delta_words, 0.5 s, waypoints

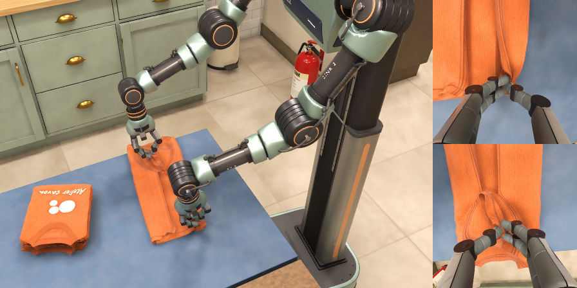R -213 1119 1148, 15 98 -11, -94 11 -32, 0, tips 0 -11 145, 12 1 146, -12 2 146. L -51 1131 887, 11 97 22, 93 -17 32, 0, tips 0 6 146, 12 -2 147, -12 -5 146. Base. Camera 1162, 0 68 73, 100 -1 0

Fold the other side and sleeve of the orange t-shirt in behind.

R left 9 near 3 tipnear 1 ccw 1 tipleft 2 open 25t500489501i500520501m500518501 L left 6 near 3 tipaway 0 open 26t500516500i500481500m500484500 B500500500
